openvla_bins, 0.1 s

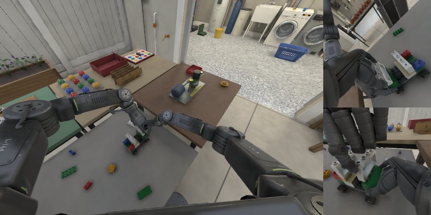R -117 154 690, -46 87 18, -75 -49 44, 40, tips 13 3 105, 13 74 106, 5 37 58, -8 34 52, -17 33 47. L -123 114 626, 0 66 75, -74 -51 44, 39, tips 12 -4 105, 12 -73 105, 6 -37 53, -8 -36 47, -18 -35 43. Base. Head -4 49. Camera 1433, 0 -66 -75

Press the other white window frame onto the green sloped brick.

128 128 128 128 128 128 79 128 128 128 128 128 128 128 128 128 128 128 128 128 128 128 128 128 128 128 128 128 74 128 128 128 128 128 128 128 128 128 128 128 128 128 128 128 128 128 128 128 128
